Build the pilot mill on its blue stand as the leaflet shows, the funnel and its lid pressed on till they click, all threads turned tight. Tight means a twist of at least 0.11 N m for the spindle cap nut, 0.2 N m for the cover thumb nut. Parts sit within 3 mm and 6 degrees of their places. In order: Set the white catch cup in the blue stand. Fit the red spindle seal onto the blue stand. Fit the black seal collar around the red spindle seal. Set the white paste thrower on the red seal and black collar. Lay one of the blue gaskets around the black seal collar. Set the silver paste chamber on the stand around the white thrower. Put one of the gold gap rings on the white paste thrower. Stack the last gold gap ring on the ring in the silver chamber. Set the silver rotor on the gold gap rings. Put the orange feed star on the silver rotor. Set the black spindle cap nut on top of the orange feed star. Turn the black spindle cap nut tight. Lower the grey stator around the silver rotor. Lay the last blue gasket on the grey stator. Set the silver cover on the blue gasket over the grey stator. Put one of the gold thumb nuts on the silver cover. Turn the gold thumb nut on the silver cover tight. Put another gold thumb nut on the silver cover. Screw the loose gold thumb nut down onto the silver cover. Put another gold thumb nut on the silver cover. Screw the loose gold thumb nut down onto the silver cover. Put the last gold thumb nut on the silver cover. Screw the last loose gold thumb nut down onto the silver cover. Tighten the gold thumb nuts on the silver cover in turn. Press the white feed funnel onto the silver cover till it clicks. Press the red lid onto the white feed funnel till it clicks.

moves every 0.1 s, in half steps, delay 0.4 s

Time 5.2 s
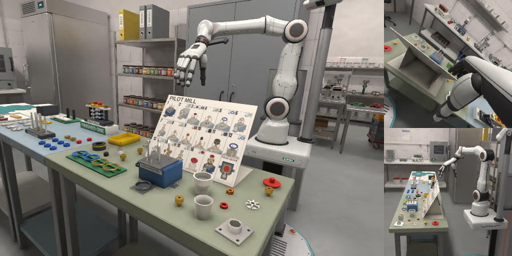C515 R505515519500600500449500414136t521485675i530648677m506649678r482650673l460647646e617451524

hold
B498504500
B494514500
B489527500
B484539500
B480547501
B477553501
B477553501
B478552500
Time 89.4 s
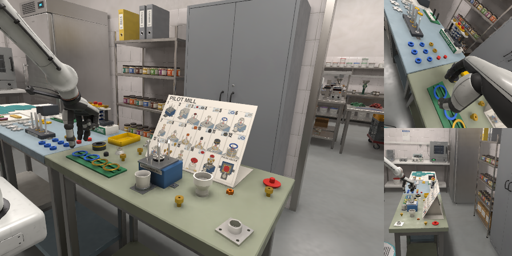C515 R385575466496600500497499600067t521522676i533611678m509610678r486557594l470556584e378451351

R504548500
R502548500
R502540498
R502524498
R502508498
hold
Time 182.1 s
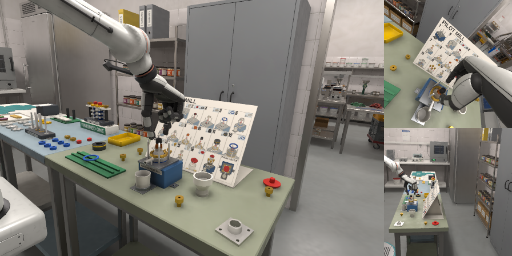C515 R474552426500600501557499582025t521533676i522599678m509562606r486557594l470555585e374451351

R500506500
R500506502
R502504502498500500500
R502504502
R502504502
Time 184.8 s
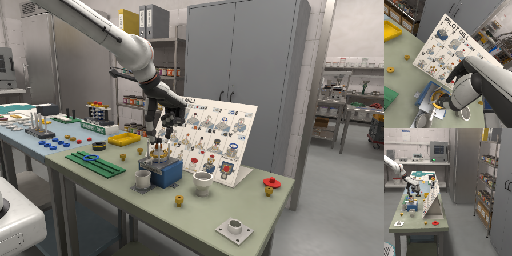C515 R475557433500600499557501582034t522524678i522599678m509562606r486557594l470555585e380451354

R539496467t499497500
R533510464t500494501
R512522474
R490524488500500500500
R472516500
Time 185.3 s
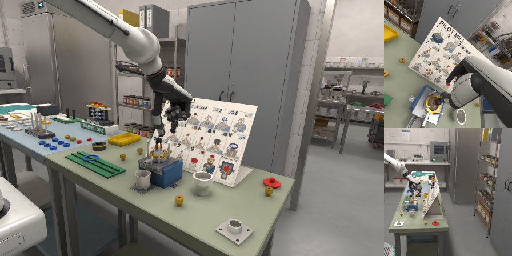C515 R481552434500600500557500582019t521540676i522599678m509562606r486557594l470555585e382451355

R466504507t500499500
R468500512
R472500516t508498501
R480500522t511502501
R488498528t513506500
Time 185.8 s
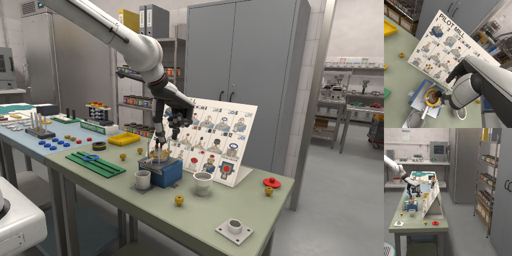C515 R481557430500600500556500583023t517535676i522599678m509562606r486557594l470555585e383451356

R494490532t515513499
R500480528t511518498
R518476508t504516498
R532480482t497502500
R539494467t494497501
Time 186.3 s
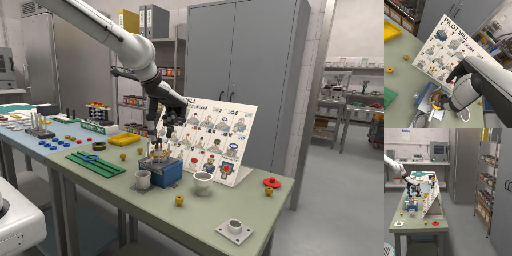C515 R476556433500600499556501583038t521521678i522599678m509562606r486557594l470555585e381451355

R533510464t494495501
R512522474
R490526488
R472516500
R466504507
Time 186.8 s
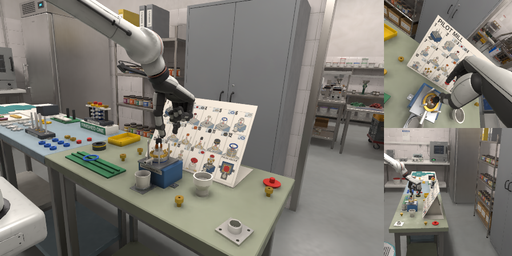C515 R482553432500600500556500583022t523536677i522599678m509562606r486557594l470555585e383451356

R468500512
R474500516t507500500
R480500522t511503500
R488498530t513507500
R494488532t515513499
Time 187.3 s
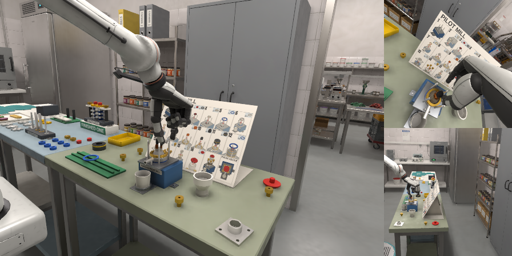C515 R479557430501600500556500583026t513533676i522599678m509562606r486557594l470555585e382451355

R502478528t510518498
R518474506t503514498
R532480482t496501500
R539494467t494496501
R533510464t494495501
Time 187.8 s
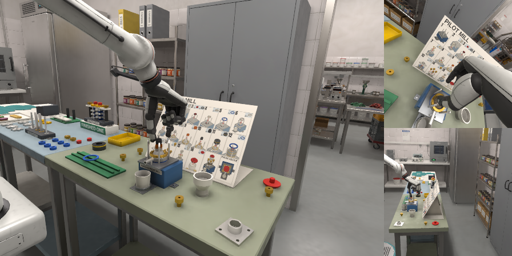C515 R475556435500600499556501583032t526527677i522599678m509562606r486557594l470555585e381451355

R512522474
R490526488
R472516500
R466504505
R468500512
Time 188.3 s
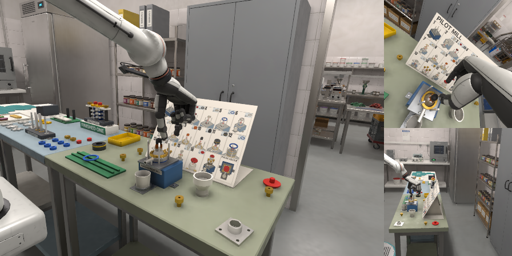C515 R484554430500600500556500583024t522534677i522599678m509562606r486557594l470555585e384451356

R472500516t507499500
R480500522t511502500
R490498530t513507500
R496488532t513513500
R502476528t508517499
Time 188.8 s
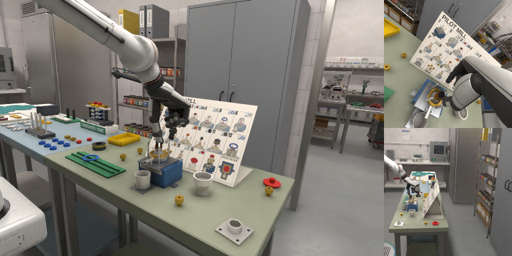C515 R478557430501600500556500583029t512529676i522599678m509562606r486557594l470555585e381451355

R518474506t502514498
R532480482t497502499
R539494467t494497500
R535508465t495495501
R520510476
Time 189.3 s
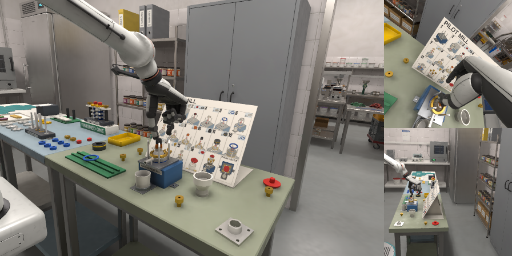C515 R476554437500600499556500583022t527536677i522599678m509562606r486557594l470555585e381451355

R506502490
hold
hold
hold
R492512498
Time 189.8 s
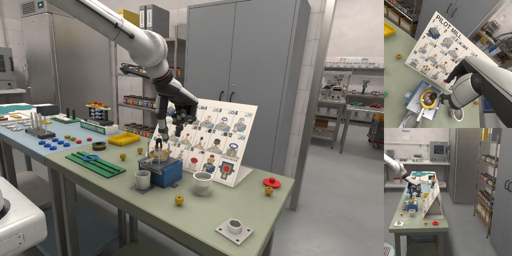C515 R484554430500600500556500583024t522534677i522599678m509562606r486557594l470555585e385451356

R482524498
R472518500
R466504505
R468500512t503498500
R474500516t507498500
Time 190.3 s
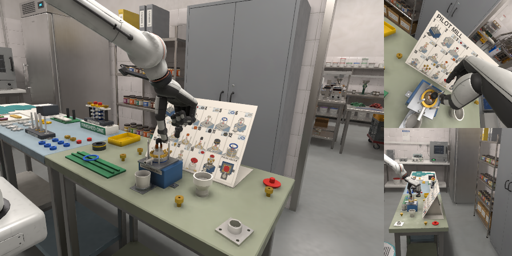C515 R483556429500600500557500582025t522534677i522599678m509562606r486557594l470555585e385451356

R480500522t511502500
R488498528t513507500
R494488532t514513500
R502476528t509517499
R518474506t503514499
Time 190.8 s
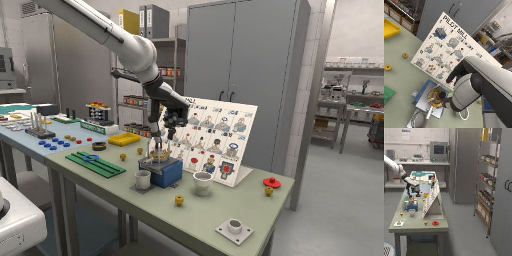C515 R477557431500600499556500583033t512526676i522599678m509562606r486557594l470555585e381451354

R532482482t497502500
R539496467t494497500
R535508463
R514522472t497497500
R490526488
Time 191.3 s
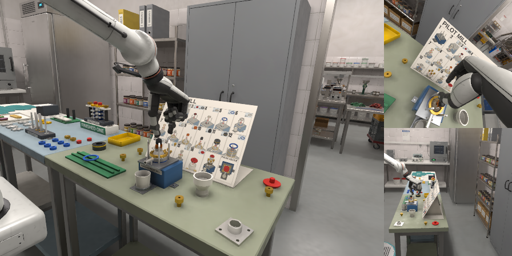C515 R478553436500600499556501583020t528539676i522599678m509562606r486557594l470555585e382451355

R472518500
R466504507
R468500512
R474500516t508499501
R480500522t511501501
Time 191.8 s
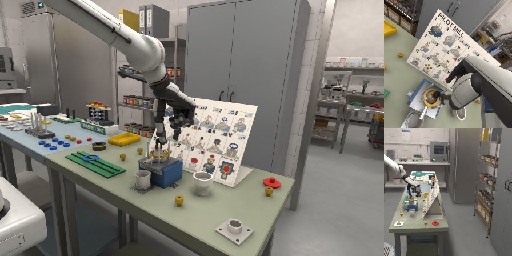C515 R482557429500600500556500583024t520535676i522599678m509562606r486557594l470555585e384451356

R488498528t514506500
R494488532t516512500
R502478530t511518498
R518474508t503515498
R530480482t496502500
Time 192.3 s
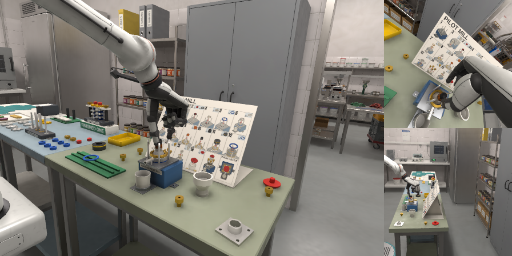C515 R476557432500600499556501583037t514522677i522599678m509562606r486557594l470555585e381451354

R537496467t494497501
R535510463t494495501
R514522474t497497500
R490526488
R472516500
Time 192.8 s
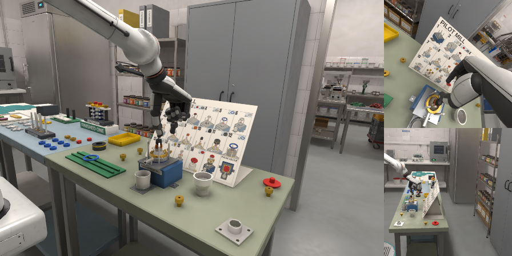C515 R480553434500600500556500583021t526538676i522599678m509562606r486557594l470555585e382451356

R466504507
R468500512
R472500516t508499501
R480500522t511502501
R488498530t514507500
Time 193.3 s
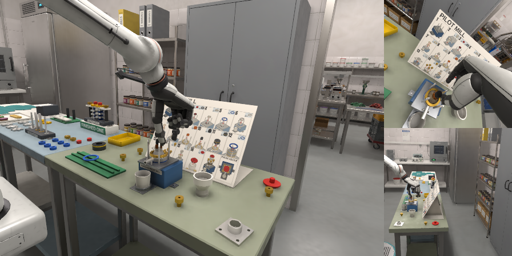C515 R481557430500600500556500583024t517535676i522599678m509562606r486557594l470555585e383451356

R496488532t514513499
R502478528t509517498
R518474506t502513498
R532480482t497501500
R539494467t494497501
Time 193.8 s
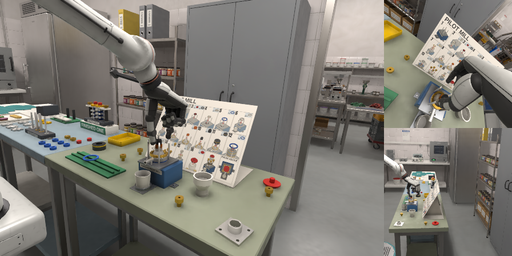C515 R475557434500600499556501583036t523523678i522599678m509562606r486557594l470555585e381451355

R535510465t495495501
R512522474t497497500
R490526488
R472518500
R466504507
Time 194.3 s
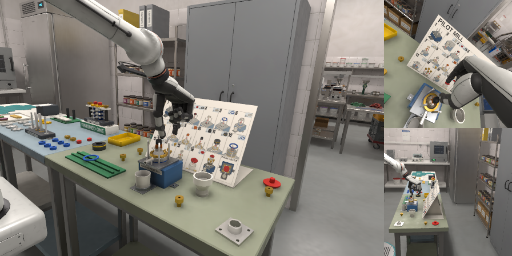C515 R481553433500600500556500583022t524537676i522599678m509562606r486557594l470555585e383451356

R468498512
R472500516t508499501
R480500522t511502501
R490498530t514507500
R496486532t514513499
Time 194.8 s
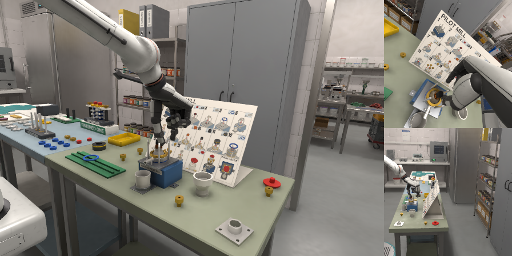C515 R479558430501600500556500583026t513533676i522599678m509562606r486557594l470555585e382451355

R502474528t508517498
R518474504t501513498
R532482482t496501500
R538496469t494496501
R535506465t495495501
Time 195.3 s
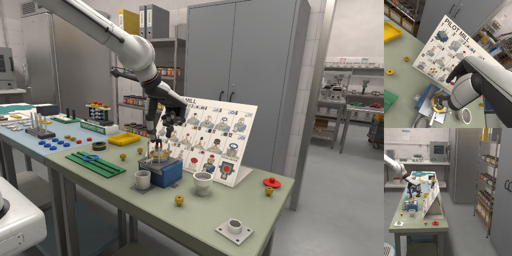C515 R476556436500600499556501583026t527532677i522599678m509562606r486557594l470555585e381451355

R520508474
hold
hold
hold
hold
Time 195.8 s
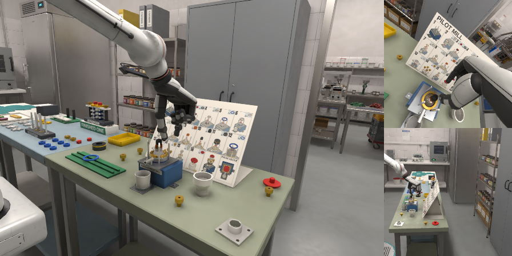C515 R484554430500600500556500583024t522535677i522599678m509562606r486557594l470555585e384451356

R490512498
R482524496
R472520500
R468504506
R468500512
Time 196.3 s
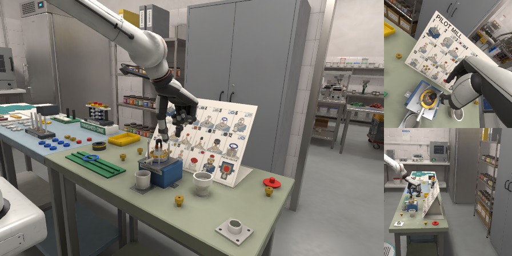C515 R484555430500600500557500583025t522534677i522599678m509562606r486557594l470555585e385451356

R472500516t508499501
R480500522t511500501
R484498528t513502501
R486488532
R488478530t520509500
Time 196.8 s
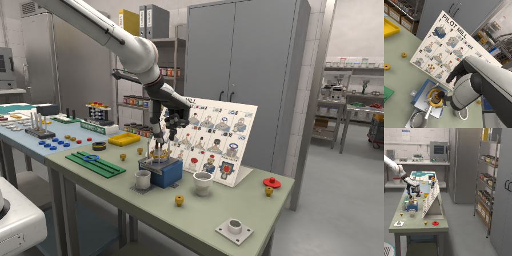C515 R478558430501600499556500583026t510533676i522599678m509562606r486557594l470555585e382451355

R502476514t525514500
R520484494t526518499
R538500475t520517498
R537512467t502503500
R514520472t493496501
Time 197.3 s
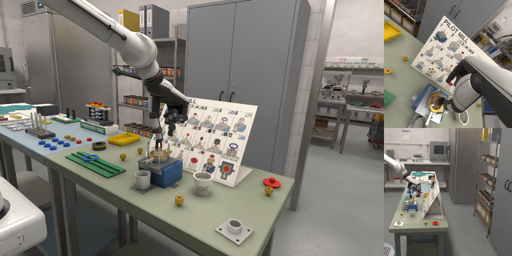C515 R477554435500600499555500583035t510524676i522599678m509562606r486557594l470555585e382451355

R490524488t492492502
R472518500t492494501
R464506505t496494501
R466502507t500494501
R470502508t506492502
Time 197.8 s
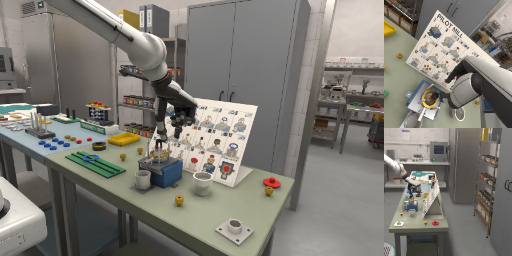C515 R483556430500600500556500583020t525538676i522599678m509562606r486557594l470555585e385451356

R472500500t508494502
R476498492t511500501
R486498486t510503500
R496500482t504504499
R500500488t500504499
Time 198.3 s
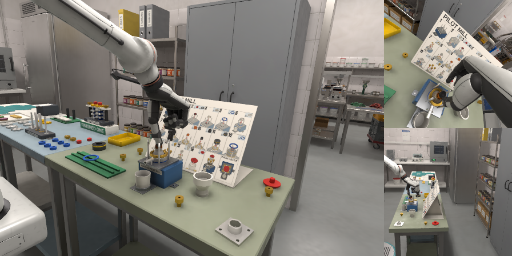C515 R477558430500600500556500583030t512528677i522599678m509562606r486557594l470555585e381451354

hold
R500500498
hold
Rt499501500i499498500
R498500496502498500500t499504500i499496500
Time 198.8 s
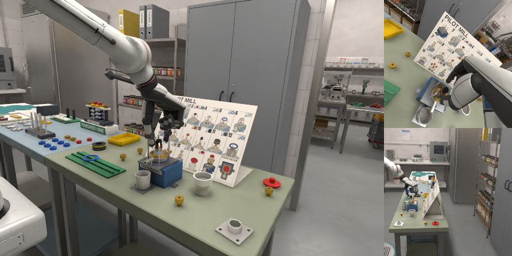C515 R474558427500600500557500582025t522533676i522599678m509562606r486557594l470555585e377451353

R496500494504492498500i500496500
R494500492504482498500t500504500i500495500
R494498494504472498500t500503500i500496500
R498498496502470498500t500503500i500497500
R500498498500472500500i500496499
R502500498500478502500t501514497i502485496m500500497r500501497l500501497
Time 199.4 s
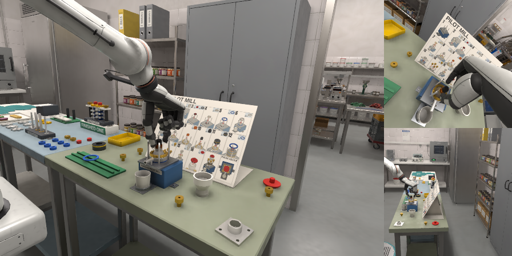C515 R474558426501600502553498585020t521537676i522595678m509562605r486557594l470555585e377451352

R502500500500484502500t500503500i500497500m499500500r499500500l500500499
Rt500501501i500500501m500500501r500500501l500500501
R498500498500498500500t500504499i500497499m500500501r500500501l500500501
R498500498t502522493i503479493m500500496r500501496l500501497
Rt504535486i506467486r500500496l501501496
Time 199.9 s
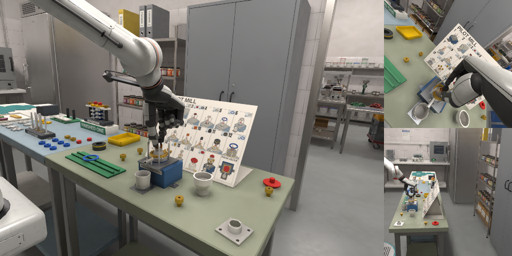C515 R474558426501600503530497595006t522546675i523585676m509562604r486557592l470556583e382451354

Rt504534486i506467485m500500495r500500496l501501496
Ri506468486m500500495r500500496l501501497
R500496500500506500500r500501496l501501497
R500496500500514500500m500500496r500501496l501501497
R498498500500526500500m500500496r500501496l500501497
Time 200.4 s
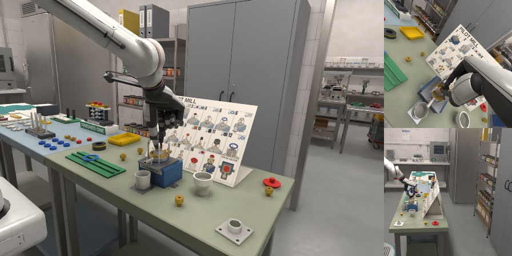C515 R474559426501600503528497596003t521548675i522583676m509562601r486557590l470556581e383451355

R498498500500536500500
R498498500500542498500m500500496r499501496l500501497
R500498498500544498500
R500498498500540498500t509533487m500501497r500501497l500501497
R500498498500532498500m500502498r500502498
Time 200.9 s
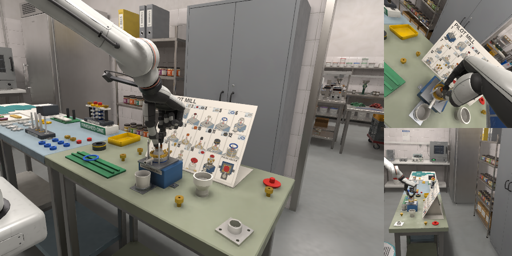C515 R473559426501600503542497591002t520549675i524583677m509562594r486558584l470558576e380451354

R500498498500530500500
R500498498498530500500t511530489i504472488m500501499
R498498498498530500500i504471487
R498498500500528500500t512533487i502469486
R500498502500520500500t513533487i498469485
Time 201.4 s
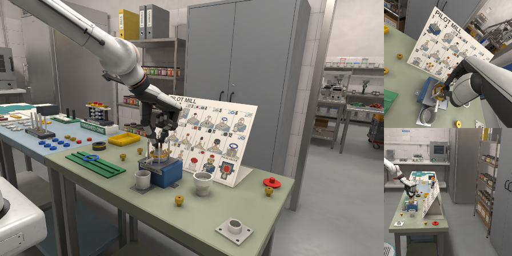C515 R473559426502600503571497570003t517549675i524583677m509564590r486560579l469560572e373451350

Rt514532487i497469485
Rt517533486i501469485
Ri503470486
Rt514530489i503474489
R500496494500500500500t501513496i500489496
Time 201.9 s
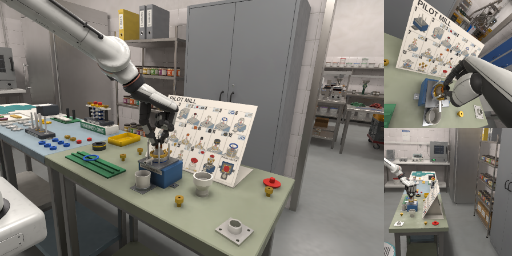C515 R473559426502600502585497552002t515549675i526582676m509564589r486561579l469560572e371451348

Rt494500500i499500500
Rt495499500i501501500
R502498494t496499500i500501500
R502500496500498500500t498498499i500501499
R500500498500494500500t499497499i500502499
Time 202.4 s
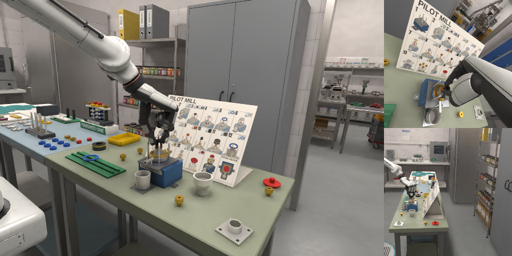C515 R473559426502600502585497553004t520548675i524583677m509564589r486561579l469560572e371451348

R500500498500486500500
R500500498500476500500
R500500498500472500500t500498501i499501501m500499503r500499502l500499502
R500500498500470500500t503498501i498502501m500499508r500496504
R500498500500470502500t504498501i498502501m500497510r500498509l501497507
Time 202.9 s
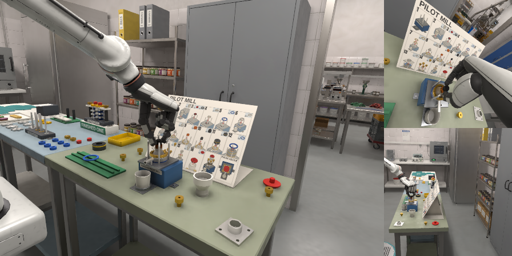C515 R473558426503600501583497556009t516544675i525587676m509564589r486561579l469560572e371451348

R500498500502468502500t504499501i498502501m500497507r500499506l502496506
R500500498502462500500i499502501m500498505r500500504l501498507
R500500498500458500500i499501500m500500503r500500503l501499506
R502498500500458500500t501500500m500500503r500500503l500501504
R500498500502464502500m500501503r500500503l500500502
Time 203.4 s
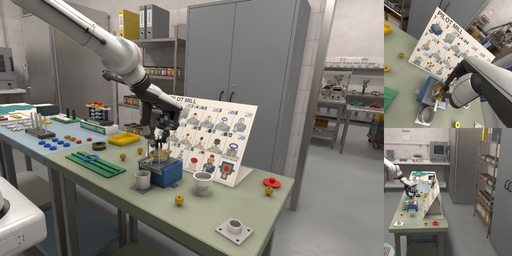C515 R473558426502600502564497576012t519542676i523590678m509561598r486557586l469557577e373451350

R500500498502474502500r500500503
R500500498500484502500t501503500i500497500m499502503r500500503
R500500498500492502500t500504500i500496500
R500500498500496500500t500504500i500496500
R498500498500500500500t500504500i500495500
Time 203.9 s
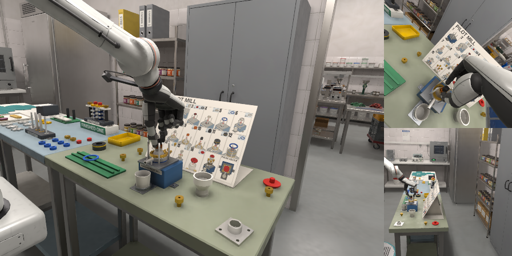C515 R474558426502600503533496594013t521541676i522592678m509560603r486557591l469556584e380451354

Rt500504500i500495500
Rt500504500i500495500
Rt501507498i501492498m500500499r500500499
R500500500500506500500t503521493i504478492m500500496r500500496l501501497
R500500500500516500500t504535486i506466484m500499495l501501496
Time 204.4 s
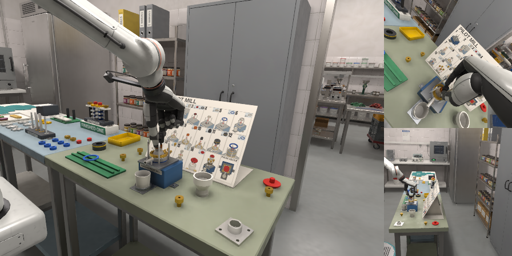C515 R474558426501600503528496596007t521546677i522586678m509562606r486557594l469555584e383451355

R498498500500526500500t505537484i507464483m500500495r500500496
R498498500500536500500t505539484i505464483m500500495r500500496l501501496
R496498500500542498500t506538484m500500496r500500496
R500498498498542498500m500500496r500501496l501501497
R500498496498538498500t511538484m500500496r500501496l500501497
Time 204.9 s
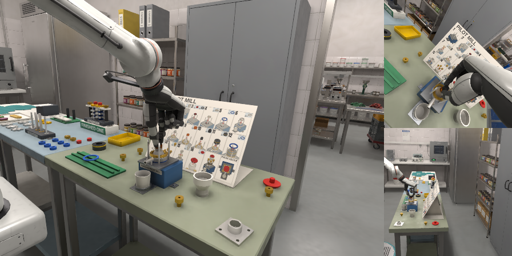C515 R474558426501600503536497593003t521548676i526583678m509562601r486557590l470556581e382451354

R500498496500534498500m500500496r499501496l500501497
R500498496500532498500m500500496r499501496l500501497
R500498496498530498500t515538485m500500496l500501497
R500498496498530498500
R500498496500528500500t517538484m500502498r500502498
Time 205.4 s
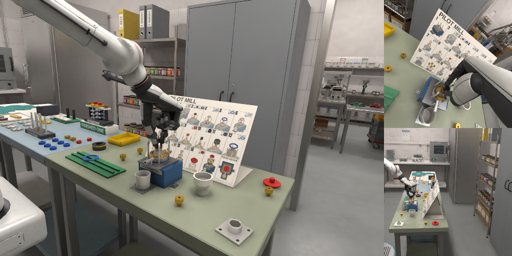C515 R473559426501600502567497574002t515549675i523583677m509562595r486558584l470558576e374451350

R502498494500518500500
R502496494498508500500t520538484i506466484m500501499r500502499
hold
Rt521538484
hold
